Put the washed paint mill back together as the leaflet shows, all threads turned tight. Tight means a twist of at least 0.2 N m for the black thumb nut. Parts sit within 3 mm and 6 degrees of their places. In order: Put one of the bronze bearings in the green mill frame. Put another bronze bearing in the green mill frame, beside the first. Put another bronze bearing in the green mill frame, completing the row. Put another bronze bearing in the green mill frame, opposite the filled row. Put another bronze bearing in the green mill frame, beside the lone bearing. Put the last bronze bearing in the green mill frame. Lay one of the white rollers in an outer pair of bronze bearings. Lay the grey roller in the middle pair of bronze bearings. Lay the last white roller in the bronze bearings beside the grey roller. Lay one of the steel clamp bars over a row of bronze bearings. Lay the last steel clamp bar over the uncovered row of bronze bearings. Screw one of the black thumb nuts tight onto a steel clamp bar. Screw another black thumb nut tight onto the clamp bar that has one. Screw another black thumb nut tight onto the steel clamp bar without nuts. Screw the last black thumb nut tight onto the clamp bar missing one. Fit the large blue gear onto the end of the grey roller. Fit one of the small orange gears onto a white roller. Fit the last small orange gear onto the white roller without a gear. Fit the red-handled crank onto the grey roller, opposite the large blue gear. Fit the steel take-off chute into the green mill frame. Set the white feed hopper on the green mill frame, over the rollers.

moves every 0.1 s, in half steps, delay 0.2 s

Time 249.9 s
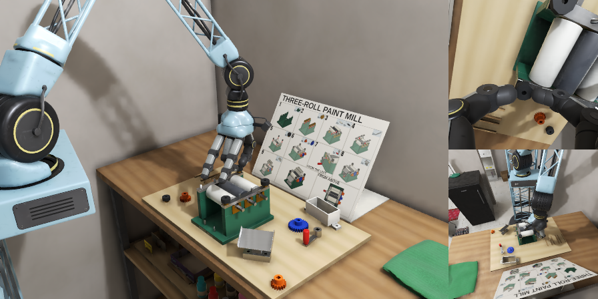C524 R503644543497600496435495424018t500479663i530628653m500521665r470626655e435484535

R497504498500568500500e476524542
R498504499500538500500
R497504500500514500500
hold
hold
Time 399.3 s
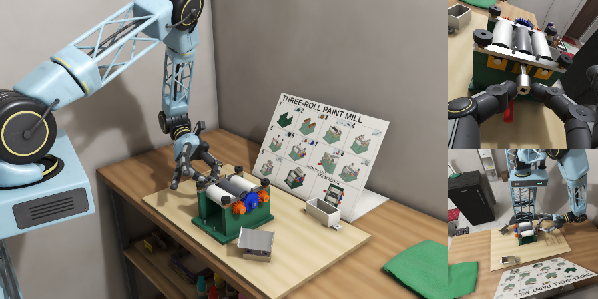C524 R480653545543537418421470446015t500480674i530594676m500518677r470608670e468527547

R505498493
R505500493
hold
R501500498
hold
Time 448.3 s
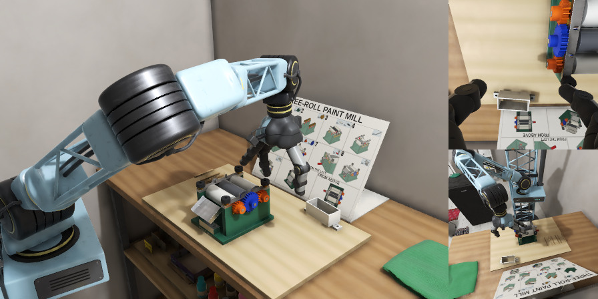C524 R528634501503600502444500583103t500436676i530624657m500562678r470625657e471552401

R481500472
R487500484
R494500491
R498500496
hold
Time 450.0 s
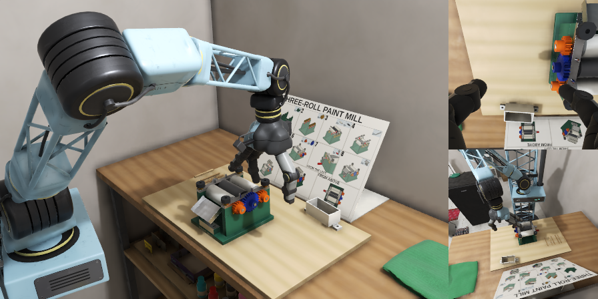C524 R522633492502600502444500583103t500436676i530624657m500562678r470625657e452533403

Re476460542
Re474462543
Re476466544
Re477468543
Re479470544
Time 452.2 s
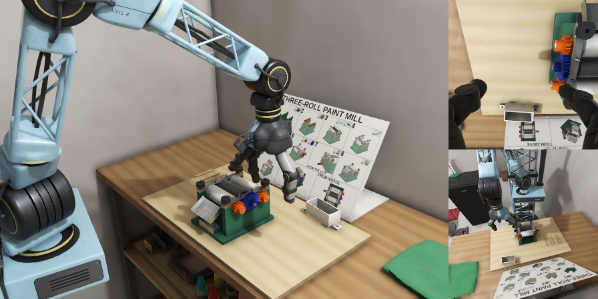C524 R522633492502600502444500583103t500436676i530624657m500562678r470625657e433507440

Re514486498
Re514484498
Re517480497
Re521478495
Re521478495
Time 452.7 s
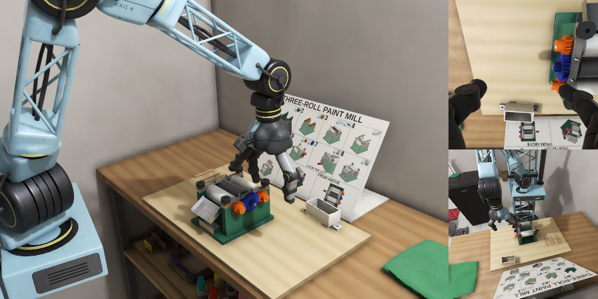C524 R522633492502600502444500583103t500436676i530624657m500562678r470625657e436504440

Re522476496
R500502500e525474496
Re527472497
Re526472498
Re526472498
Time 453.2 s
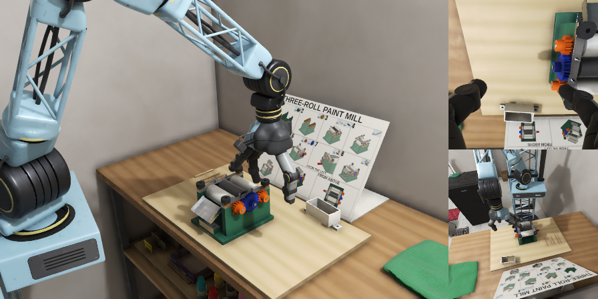C524 R522634492502600502444499583103t500436676i530624657m500562678r470625657e442497439

Re526472498
Re527474500
Re526474501
Re526474501
Re526474501
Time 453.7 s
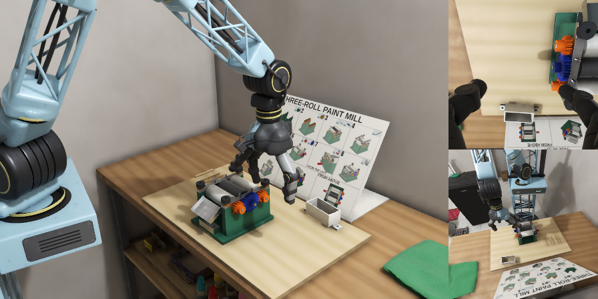C524 R522634492502600502444499583103t500436676i530624657m500562678r470625657e449490438

R500498500e526474501
Re528474502
Re524478505
Re519482504
Re517486504
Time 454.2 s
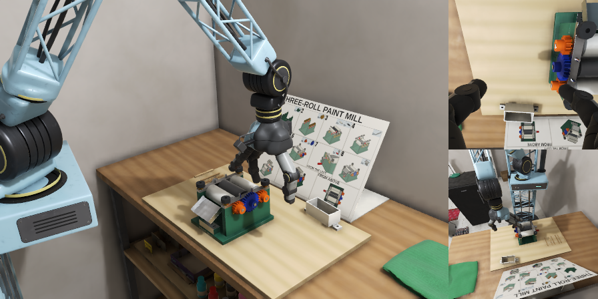C524 R522633492502600502444500583103t500436676i530624657m500562678r470625657e458482439

R500498500e513486502
Re510488502
hold
Re504494501
R500498500
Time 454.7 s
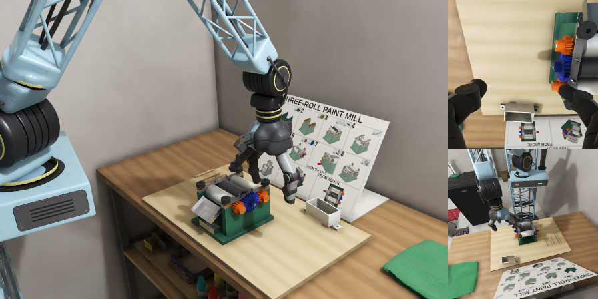C524 R522633492502600502444500583103t500436676i530624657m500562678r470625657e461479439

hold
hold
hold
R510498507
R524500515
R540504526
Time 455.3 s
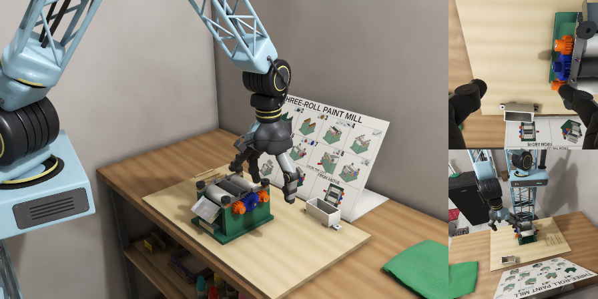C524 R522633492502600502444500583103t500436676i530624657m500562678r470625657e462478439

R555506534499502502500
R568512546
R580520554499502502500
R582532553
R579544551500502500500
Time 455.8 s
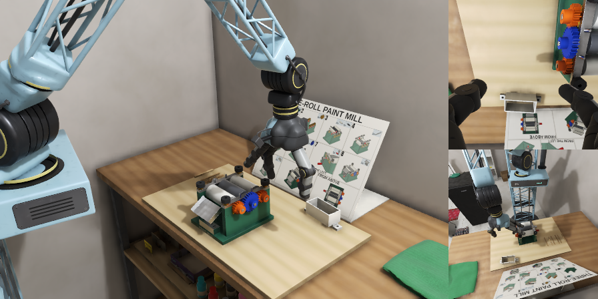C524 R534635500501600502445499583103t500436676i530624657m500562678r470625657e471485443

R573556546498504499500
R563564542
R549562532498502499500
R532554520
R517542510
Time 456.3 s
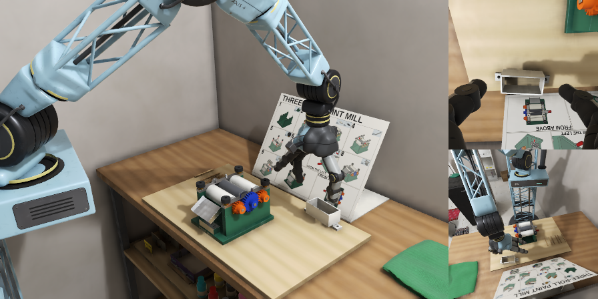C524 R556650514499600500447499585103t500436676i530624657m500562678r470625657e492508455

R508530506e514524500
R503518502e508514496
R503510500e503506500
Re500500500
hold
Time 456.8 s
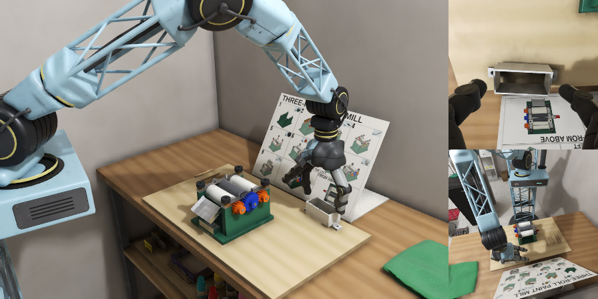C524 R560659516499600500447500585103t500436676i530624657m500562678r470625657e496514456

hold
hold
R498506499
R500514497
R500522497
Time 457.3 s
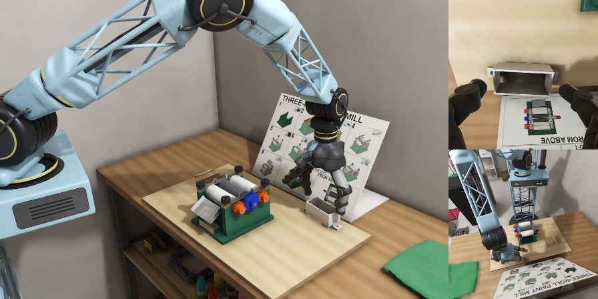C524 R560659517500600500447500585103t500436676i530624657m500562678r470625657e496514456

R500526500
R500522500
R500516500
R500510500
R500508500
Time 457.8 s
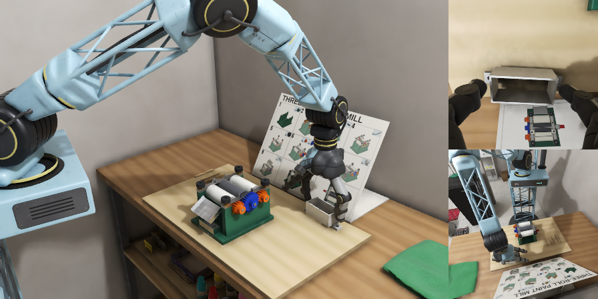C524 R560665516500600500447500585103t500436676i530624657m500562678r470625657e498518457

hold
hold
hold
Rt500507500m500496500
Rt500508500m500493500
Rt500508500m500490500
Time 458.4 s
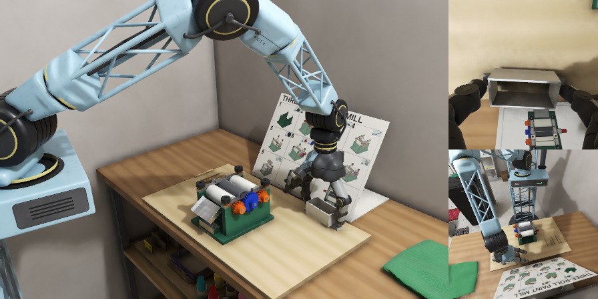C524 R560666516500600500447500585103t500436676i530624657m500562678r470625657e498518458

Rt500508500m500495500
Rt500497500m500499500
Rt500502501i500499501m500489500r500497503
Rt500509500i500495504m500478498r500493506
Rt500516499i500491508m500472496r500493506
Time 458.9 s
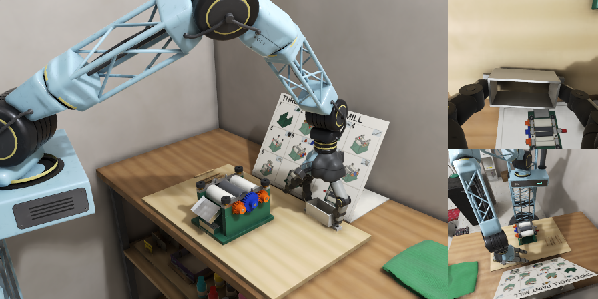C524 R560666516500600500447500585090t500442676i530624657m500556678r470625657e498518458

Rt500517499m500475497r500492506
Rt500521498i500492506m500472496r500492506
R500494500i500492506r500492506
R500486500i500492505r500492505
R493466500i500493505r500492505
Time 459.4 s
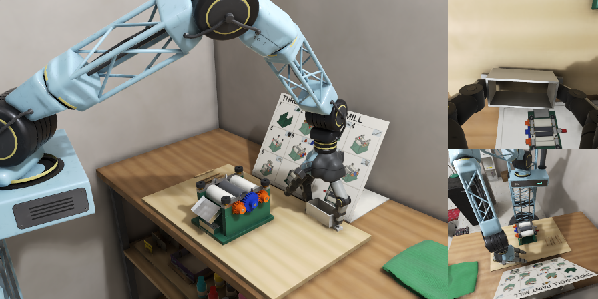C524 R560666516500600500447500585086t500442676i530615665m500552678r470615665e498518458

R483444503r500493504
R467420506500498500500i500496502m500471495r500492504
R445408508500496503500i500501499
R427408510499494502500i500501499r500494503
R412416514499494502500i500497501r500494503
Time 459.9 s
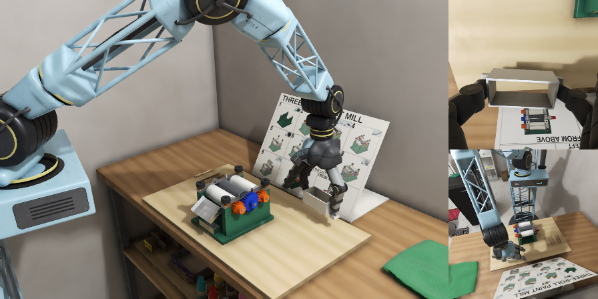C524 R556655517500600500447500585085t500443676i530605672m500552678r470603673e493509456

R398434516499494502500
R389454515500494503500i500495502r500497501e439436496
R382470517500494503500i500495503e444444500
R380482518499494502500i500494503
R390490518499496502500
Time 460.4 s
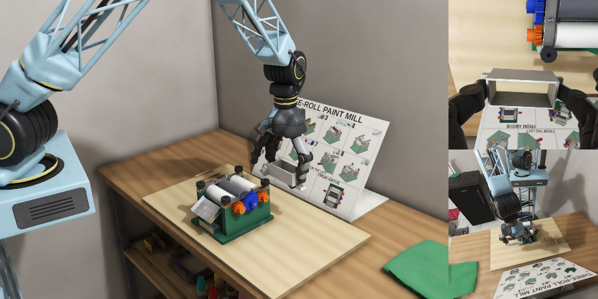C524 R528634521500600500442500581085t500443676i530601674m500552678r470594676e472484456

R408496513500496503500
R433502509
R457508506
R477510505
R492510501
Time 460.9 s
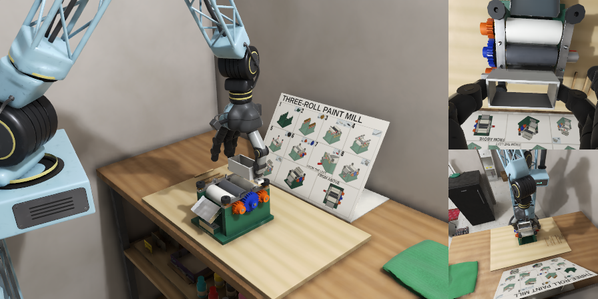C524 R504632524500600500439500579085t500443676i530596676m500552678r470594676e463476461

R498506499
hold
hold
R499506502502498501500
R497512500
